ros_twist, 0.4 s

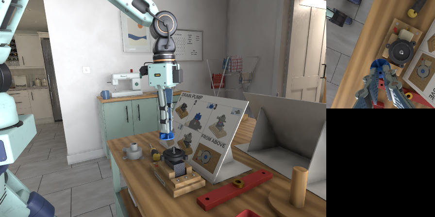R 504 -176 215, 0 0 -100, 74 67 0, 12. Base. Camera 287 -657 374, 39 90 -20, 91 -40 -4

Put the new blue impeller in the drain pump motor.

twist: {linear: {x: 0.100, y: 0.106, z: -0.069}, angular: {x: 0.00, y: 0.00, z: 0.00}}
gripper: {position: 0.000}
cmd_vel: {linear: {x: 0.000, y: 0.000}, angular: {z: 0.000}}
